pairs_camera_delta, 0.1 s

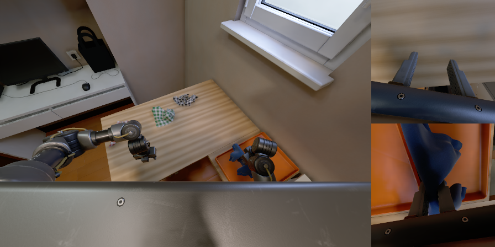R 342 210 704, 4 53 85, -89 41 -21, 15. L -215 209 743, 0 53 85, 99 -11 7, 50. Base. Head 0 58. Camera 824, 0 -53 -85

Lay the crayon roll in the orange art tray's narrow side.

R: position x=+3 y=+3 z=+1 rotation rx=-0.5 ry=+0.0 rz=+0.0 grip=-5 | L: position x=+0 y=+0 z=+0 | base forward=+0 left=+0 turn_left=+0.0
